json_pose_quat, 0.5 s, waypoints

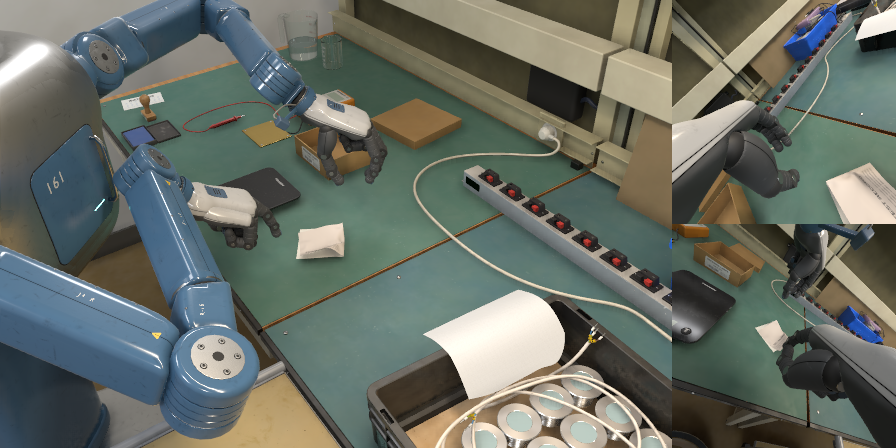R 363 171 87, 4 3 -100, 82 58 5, 0, tips 46 111 134, 41 156 172, 7 57 91, -14 54 84, -31 53 77. L 556 413 129, 9 3 -100, -96 -27 -10, 45, tips 21 -33 177, 33 -100 178, 9 -100 178, -14 -57 94, -30 -55 85. Camera 832 -774 921, -21 77 -60, 97 22 -6
{"right": {"position": [0.363, 0.171, 0.087], "rotation": [0.011, 0.460, 0.888, 0.023], "gripper": 0.000, "thumb": [0.046, 0.111, 0.134], "index": [0.041, 0.156, 0.172], "middle": [0.007, 0.057, 0.091], "ring": [-0.014, 0.054, 0.084], "little": [-0.031, 0.053, 0.077]}, "left": {"position": [0.556, 0.413, 0.129], "rotation": [0.038, -0.795, 0.605, -0.029], "gripper": 0.045, "thumb": [0.021, -0.033, 0.177], "index": [0.033, -0.100, 0.178], "middle": [0.009, -0.100, 0.178], "ring": [-0.014, -0.057, 0.094], "little": [-0.030, -0.055, 0.085]}}

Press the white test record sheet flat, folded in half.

{"right": {"position": [0.396, 0.221, 0.047], "rotation": [0.009, 0.460, 0.888, 0.012], "thumb": [0.047, 0.111, 0.135]}, "left": {"position": [0.566, 0.368, 0.072], "rotation": [0.042, -0.794, 0.605, -0.031], "thumb": [0.021, -0.033, 0.176], "index": [0.033, -0.099, 0.178], "ring": [-0.015, -0.057, 0.093]}}
